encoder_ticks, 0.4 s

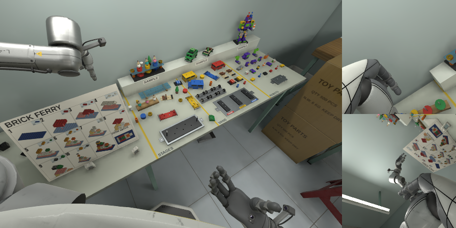R joints -43 20 -24 127 -39 63 -129, 228 -133 334, 12 28 95, 43 85 -31, 104, tips 9 -10 133, 25 112 135, 7 113 135, -11 113 131. L joints 72 91 -84 131 49 -79 109, 570 433 308, 3 1 -100, -74 -67 -3, 24, tips 14 -22 134, 16 -79 136, 7 -47 80, -11 -44 72. Torso joints 811. Base. Camera 125 16 702, 59 11 -80, 19 -98 0
1556,2274,1780,3489,1606,2760,581,104,9,-10,133,25,112,135,7,113,135,-11,113,131,2869,3086,1090,3543,2610,1149,3287,24,14,-22,134,16,-79,136,7,-47,80,-11,-44,72,811,0,0,2048

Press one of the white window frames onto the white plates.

1548,2275,1779,3492,1603,2765,576,104,9,-10,133,25,112,135,7,113,135,-11,113,131,2868,3096,1091,3553,2608,1151,3289,24,14,-22,135,17,-79,136,7,-47,80,-11,-44,72,811,-14,2,2048
